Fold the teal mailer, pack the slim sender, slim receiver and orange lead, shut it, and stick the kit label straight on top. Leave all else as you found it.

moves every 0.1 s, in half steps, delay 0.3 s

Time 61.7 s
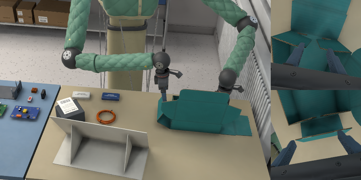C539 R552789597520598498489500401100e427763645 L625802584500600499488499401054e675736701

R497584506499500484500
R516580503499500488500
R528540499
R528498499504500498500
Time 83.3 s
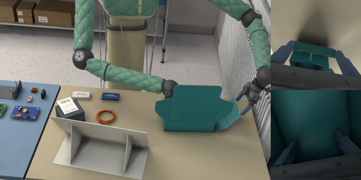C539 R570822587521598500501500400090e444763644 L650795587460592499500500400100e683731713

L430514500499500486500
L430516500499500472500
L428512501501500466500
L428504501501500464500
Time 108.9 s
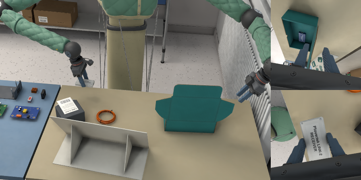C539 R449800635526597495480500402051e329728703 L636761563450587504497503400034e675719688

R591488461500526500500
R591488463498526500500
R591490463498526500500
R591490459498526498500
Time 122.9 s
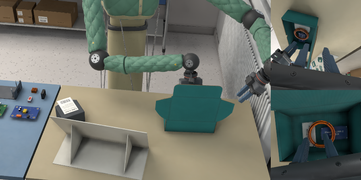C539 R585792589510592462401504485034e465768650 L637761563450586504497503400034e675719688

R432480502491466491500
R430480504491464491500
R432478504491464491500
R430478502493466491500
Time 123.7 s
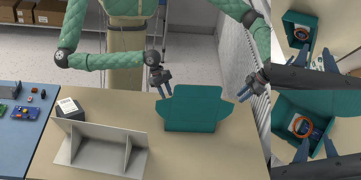C539 R555784590543583465424512436034e418767651 L637761563450587504497503400034e676719688

R447478487493466491500
R454478476491466491500
R461478467491464491500
R468478459491464491500
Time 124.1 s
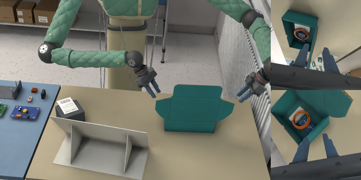C539 R541780589556578473445511417034e398761653 L637761563450587504497503400034e676719688

R479478450491466491500
R485478443493466491500
R488476441493464491500
R495482446491466491500 L496500502
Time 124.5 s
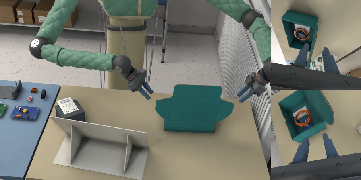C539 R534776581567572484470508405034e388753652 L637761563450587504497503400034e676719688

R517504462493480495500 L482526506
R539532484498492498500 L467550509
R552544497 L461560508498500500500
R550542501 L464552505
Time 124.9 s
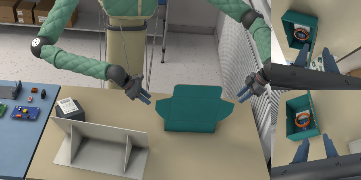C539 R532773568574567498495503400034e391749647 L636762563450587504497503400034e676719688

R526524504498502500500 L478530504
R506506503
hold
R496496502500500500466 L498494504500500500466
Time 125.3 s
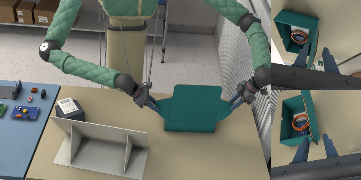C539 R543782566574567500497503400034e401753645 L629775564450586504497502400034e674725689

hold
hold
hold
hold
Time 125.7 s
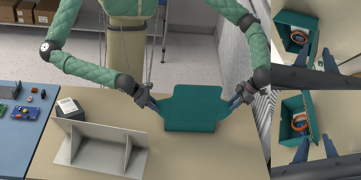C539 R543782567574567499497503400033e402753645 L629775564450586503497502400030e673726689

hold
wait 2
R499496510500516500500 L497496510502484498500
R500496518502532500500 L496496516502468498500
R502496524500536500500 L494496521500464498500
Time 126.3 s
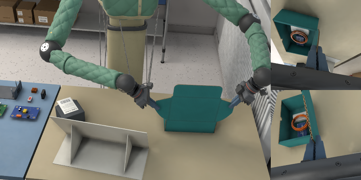C539 R544782566574567499497503400002e402753645 L629775564450586504497502400002e673726689

R504496524500536500500 L494496521500464498500e514498525
R506496520500536500500 L492496519500464498500
R506496518500536500500 L492496517500462498500
R508498517500534500500 L492498517502464498500
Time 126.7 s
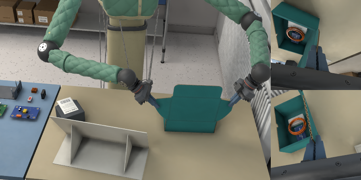C539 R544782570572567483474503403002e399755648 L628775567451587493519503402002e677726696

R510498517500536500500 L492498517500464498500
R512498517500536500500 L490498517500464498500
R512496517500536500500 L488496517500464498500
R511496515500536500500 L485496515500464498500
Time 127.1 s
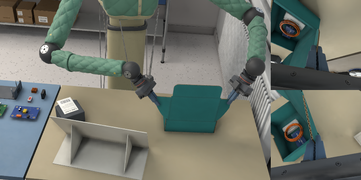C539 R545782573564568464449502414002e399761653 L627775570455587479546502411002e682724704

R513498515500536500500 L485496515500464498500
R513498513498536500500 L485496513500464498500
R513498513498534500500 L485498513500466498500
R515498513500534500500e565526510 L483498514500466498500
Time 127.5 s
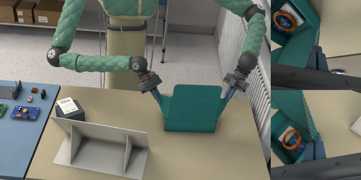C539 R548782576551568447427502432002e407771659 L625775574464587467569501428002e686723711

R515498511500536500500e569522508 L483496512500464498500
R515498509500534500500 L483496510500464500500
R515498509500536500500 L481498508500464500500
R517498508500536500500 L481498508500466498500
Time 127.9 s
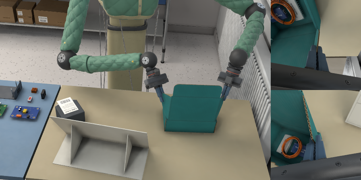C539 R551782579534568435411501455002e419779663 L622775576475587458587501450002e687722715

R517498506500536500500 L481496508500464498500
R517498506500534500500 L480496506500464500500
R516498504500534500500e576502499 L480496504500466500500e481522474
R516498503500536500500e578498497 L480496504500464498500e479524470
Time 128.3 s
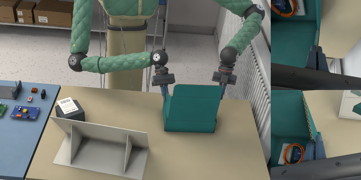C539 R555782580514568428402500482002e434784666 L619775577488587452597500476002e686724715

R514500505498534500500e572498499 L482498504498468500500e480526476
R509506511486520499500 L487506515486480501500e495520511
R502512522472506501500 L495512529472494501500
R498516526468500501500 L497516536468500499500
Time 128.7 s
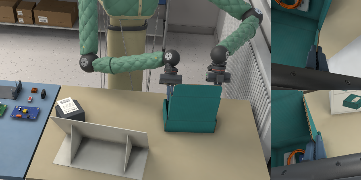C539 R558782580493567426400500509002e450785667 L615775578502587451600500504002e683728711

R498518524466500501500 L497518534468500499500
R498520520466500501500 L499522528468500501500
R498522518466500501500e485504507 L498526526468500501500
R499522516464500501500e488502503 L498526526466500501500
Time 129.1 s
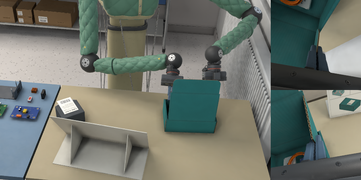C539 R559785584489551415401503514002e450788670 L615778583505575434599502510002e686730720

R499524516464500501500e492504505 L498528526466500501500
R497524516466500501500e498504504 L498528524468500501500
R497522512468500501500e502502502 L496528522470502501522
R499512508478500502500 L497518514482502500500
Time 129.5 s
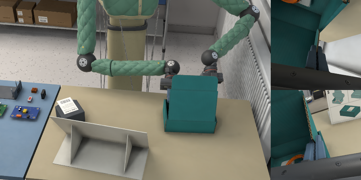C539 R560791588489526404401506513002e445790673 L615784589504554416599506509002e687734733

R498502504 L497504508496500500500
hold
L497496506
L502480538500502498500
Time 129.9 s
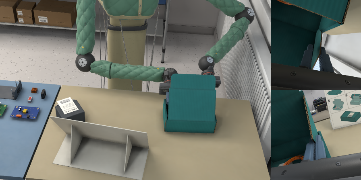C539 R559795590489508401401507512002e443791674 L615788592504538408599507507024e684743744

L506464566502504496500e533440531
L507460554507512487500
L508462521510520479500
L508462501512524477500
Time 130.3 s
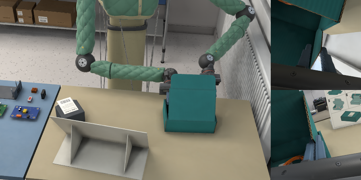C539 R560795590489508401401507512002e443791674 L615786597503539408600507506024e685741746

L510460495512524477500
L510458495512524477500
L512456497512526475500
L510454499512526475500
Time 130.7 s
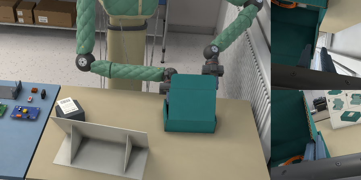C539 R560795590489508401401507512002e443790675 L617778601496545411599492492024e693723747

L508458499512524477500
L508458497512524477500
L510458495512526477500
L506462495512524477500
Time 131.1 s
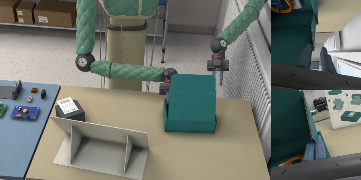C539 R560795590489508401401507511002e443790674 L620769600489554417593475472024e698709745

L501462494512524475500
L493466493512524475500
L491468493512524477540
L487470491512526477540
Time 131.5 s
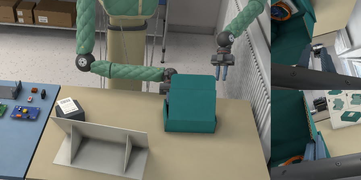C539 R560795590489508401401507511002e443790674 L622761599485564425580463453024e699700743

L481472492512526475540
L477474490512524475533
L473476488512524477500
L469478487512524477500
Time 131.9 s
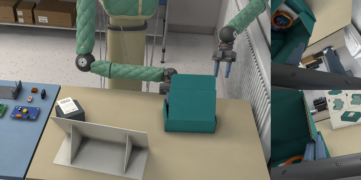C539 R560795590489508401401507511002e443790674 L621755597484573434562455435063e699698738

L462480485512524475500
L462482485512524475500
L461482486512524475500e477514428
L461484486512522477500
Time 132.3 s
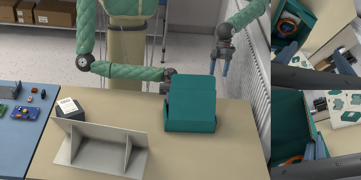C539 R560795590489508401401507511002e443790675 L615751593487581443539452422087e697702728

L461484486512524477500
L462488485512524475500
L461496488510522477500
L447516487507514487500
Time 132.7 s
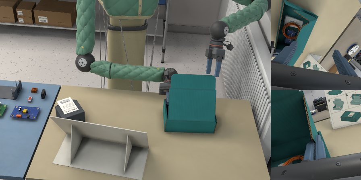C539 R560795590489508401401507511002e443791674 L606748590493588453515455412087e692704713

L438528486502504496500
L459522492
hold
hold
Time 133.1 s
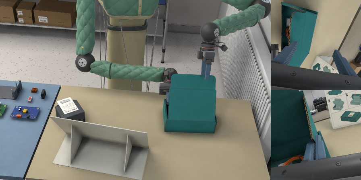C539 R560795590489508401401507511002e443791674 L597750586499591459497459409087e686708700

hold
L496520520512500499500
L493544537524500500500
L495558533532500499500
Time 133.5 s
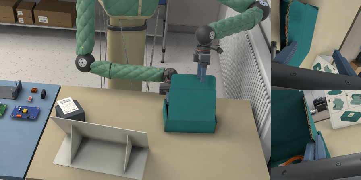C539 R560795590489508401401507512002e443791675 L593752585499591459498459409087e683710696

L496566524536500499500
L497570514538500498500
L496572504538500498500
L497566494536500499500
